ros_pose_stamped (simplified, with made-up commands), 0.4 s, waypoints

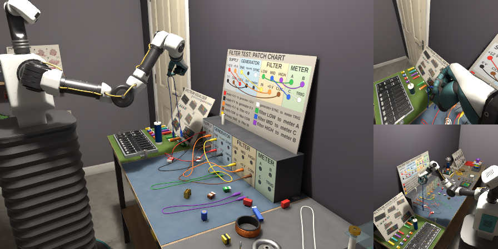R 602 -213 420, -17 45 -88, 91 41 3, 0, tips 18 37 107, 20 50 108, 7 44 68, -10 41 60, -21 40 55. Base. Camera -100 -1431 637, 51 80 -32, 84 -55 -3
pose: {position: {x: 0.6018, y: -0.2134, z: 0.4201}, orientation: {x: -0.524, y: -0.815, z: -0.146, w: 0.199}}
gripper: {position: 0.0000}
thumb: {thumb_x: 0.0181, thumb_y: 0.0368, thumb_z: 0.1065}
index: {index_x: 0.0197, index_y: 0.0498, index_z: 0.1079}
middle: {middle_x: 0.0068, middle_y: 0.0439, middle_z: 0.0676}
ring: {ring_x: -0.0095, ring_y: 0.0415, ring_z: 0.0602}
little: {little_x: -0.0210, little_y: 0.0399, little_z: 0.0546}
base: {forward: 0.0000, left: 0.0000, turn_left: 0.000}

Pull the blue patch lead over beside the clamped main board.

pose: {position: {x: 0.6018, y: -0.2134, z: 0.4202}, orientation: {x: -0.524, y: -0.815, z: -0.146, w: 0.199}}
thumb: {thumb_x: 0.0173, thumb_y: 0.0395, thumb_z: 0.1052}
index: {index_x: 0.0201, index_y: 0.0470, index_z: 0.1061}
middle: {middle_x: 0.0067, middle_y: 0.0439, middle_z: 0.0669}
ring: {ring_x: -0.0096, ring_y: 0.0416, ring_z: 0.0602}
little: {little_x: -0.0206, little_y: 0.0398, little_z: 0.0547}
base: {forward: 0.0001, left: -0.0002, turn_left: 0.000}
